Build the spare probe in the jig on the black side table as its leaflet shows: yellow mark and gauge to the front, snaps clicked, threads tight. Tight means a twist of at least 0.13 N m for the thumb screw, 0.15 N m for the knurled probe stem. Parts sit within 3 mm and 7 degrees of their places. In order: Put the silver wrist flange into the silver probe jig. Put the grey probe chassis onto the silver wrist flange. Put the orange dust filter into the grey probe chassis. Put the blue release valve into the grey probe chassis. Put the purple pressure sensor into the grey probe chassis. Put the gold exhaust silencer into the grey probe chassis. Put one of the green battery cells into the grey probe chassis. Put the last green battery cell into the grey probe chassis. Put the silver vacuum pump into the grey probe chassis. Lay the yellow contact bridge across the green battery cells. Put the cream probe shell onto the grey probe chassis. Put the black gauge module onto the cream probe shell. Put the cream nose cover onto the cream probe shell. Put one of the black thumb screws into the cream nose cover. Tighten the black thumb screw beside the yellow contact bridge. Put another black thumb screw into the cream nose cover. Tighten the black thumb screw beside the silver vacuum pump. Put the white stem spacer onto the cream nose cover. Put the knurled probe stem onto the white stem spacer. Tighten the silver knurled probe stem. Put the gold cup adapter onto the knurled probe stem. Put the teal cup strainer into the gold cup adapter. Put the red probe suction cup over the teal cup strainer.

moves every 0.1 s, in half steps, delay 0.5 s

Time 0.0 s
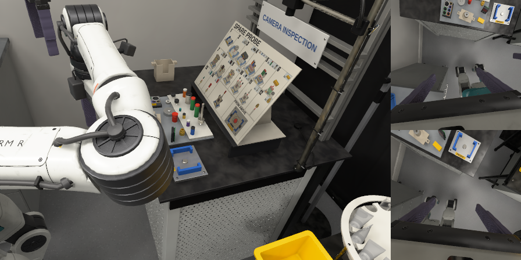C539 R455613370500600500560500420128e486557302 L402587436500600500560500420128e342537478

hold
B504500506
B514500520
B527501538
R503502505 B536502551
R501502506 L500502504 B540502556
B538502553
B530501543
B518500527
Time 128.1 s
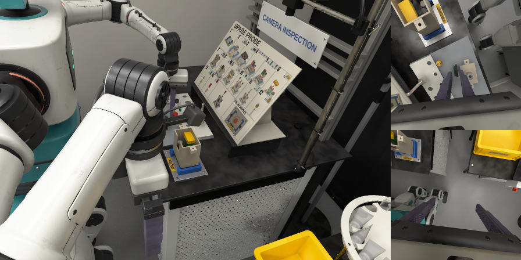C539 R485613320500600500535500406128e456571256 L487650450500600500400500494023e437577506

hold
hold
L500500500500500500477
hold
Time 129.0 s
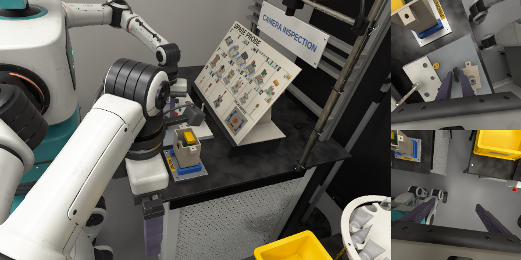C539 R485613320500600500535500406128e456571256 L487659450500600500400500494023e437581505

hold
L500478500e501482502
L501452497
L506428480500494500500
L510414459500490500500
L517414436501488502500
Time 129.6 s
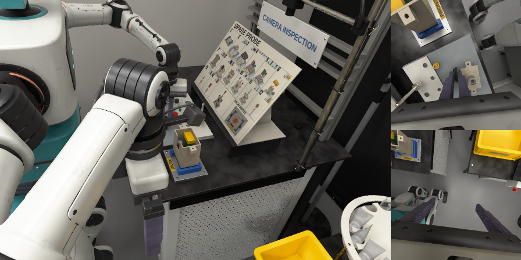C539 R485613320500600500535500406128e456571256 L487659450500600500400500494012e437581505

L523424421501484502500
L525436410500482500500e562462437
L525444406499482498500
L526450400498482501500
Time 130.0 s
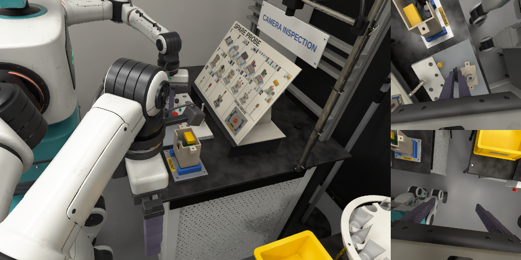C539 R485613320500600500535500406128e456571256 L487649448500600500400500492012e438576505

L528460399498484501500
L527482405499486498500
L521502415499490498500
L514518450
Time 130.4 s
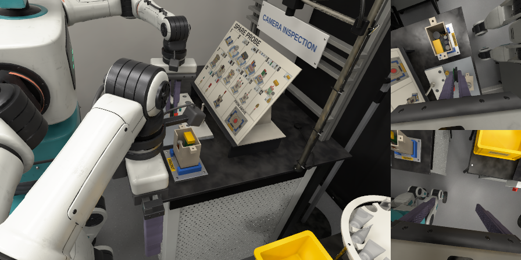C539 R485613320500600500535500406128e456571256 L492630428500600501402500479012e451568493

L507526484499498498500e504504491
L500518500e499502503
L499506503
hold
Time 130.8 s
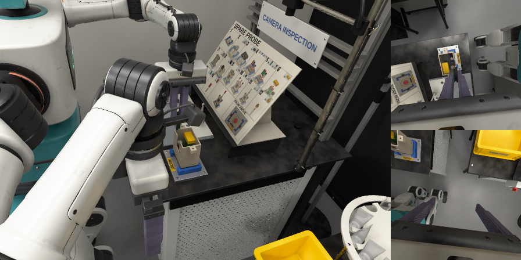C539 R485613320500600500535500406128e457571256 L498624407499600500405499467012e462564475

L500500500
hold
hold
hold
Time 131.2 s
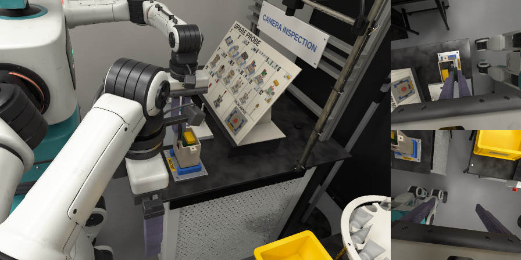C539 R485613320500600500535500406128e456571256 L499628403500600500406500466012e464564469

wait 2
L500502500
L500504500
L500506500500502500500
L500510500
L498510501
L501506502
L501506502
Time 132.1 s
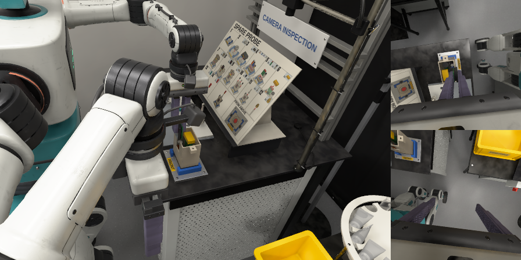C539 R485613320500600500535500406128e456571256 L499628403500600500406500466012e464565469

L500506500
L500506500
L500504500
L500506500
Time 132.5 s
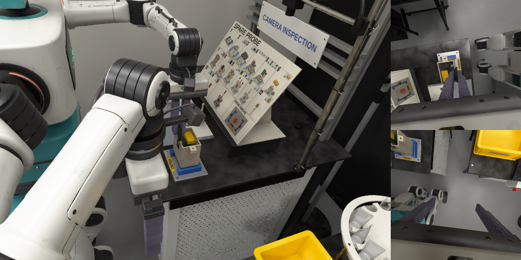C539 R485613320500600500535500406128e456571256 L499630403500600500406500467012e464566469

L500508500
L500510500
L500510500
L500510500
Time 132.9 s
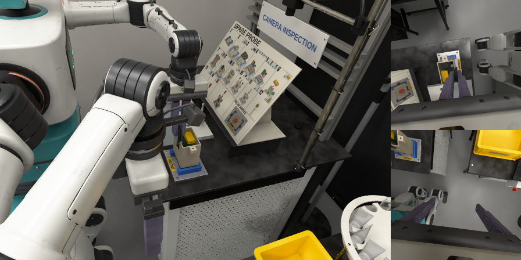C539 R485613320500600500535500406128e456571256 L499631403500600500406500467012e464567470

L500510500
L500510500
L500510500
L500510500
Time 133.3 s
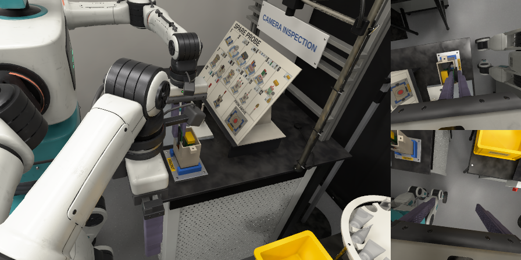C539 R485613320500600500535500406128e456571256 L499633403500600500406500467012e464567470

L500510500
L500512500
L500512500
L500510500
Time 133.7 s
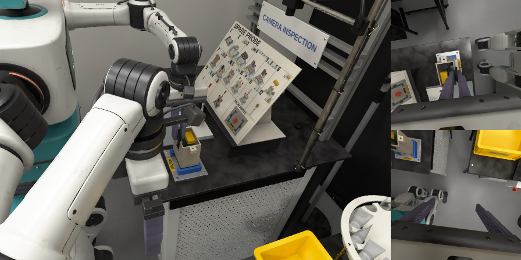C539 R485613320500600500535500406128e456571256 L499635403500600500406500467012e464569470

L500510500
L500510500
L500510500
L500510500
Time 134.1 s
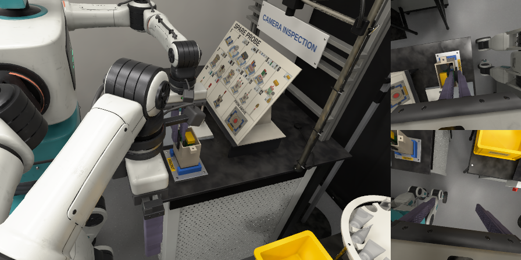C539 R485613320500600500535500406128e456571256 L499638403500600500406500467012e465570470

L500510500
L500508500
hold
L500500500
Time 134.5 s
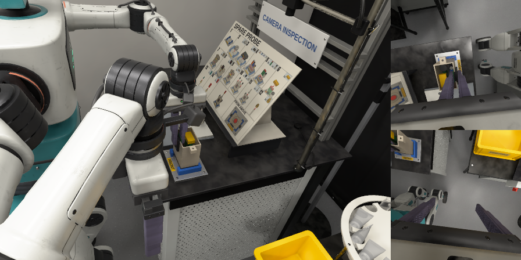C539 R485613320500600500535500406128e456571256 L499640403500600500406500467012e465571470

hold
hold
hold
hold
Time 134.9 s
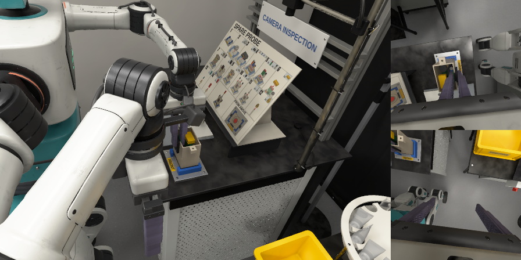C539 R485613320500600500535500406128e456571256 L499642403500600500406500467012e464572470

hold
L500500500500500500510
L500500500500500500509
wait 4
L499488498
L499466498
L492452519
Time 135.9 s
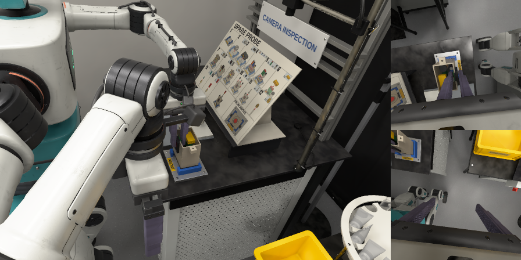C539 R485613320500600500535500406128e456571256 L499642403500600500406500467022e464572470

L477454551500504500500
L462476581500506500517
L454504598500508500500
L450524603501512502500e436512595
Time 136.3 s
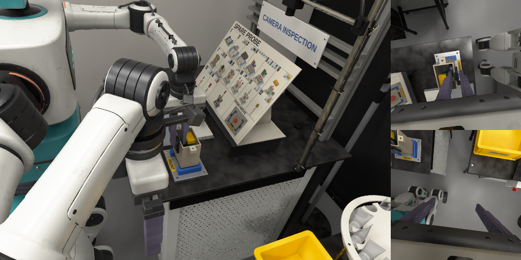C539 R485613320500600500535500406128e456571256 L499640403500600500406500467021e464572470

L449532605501512502500e427512588
L451538604501512502500e418516584
L450542603501512502500e413518576
L453546596501510502500
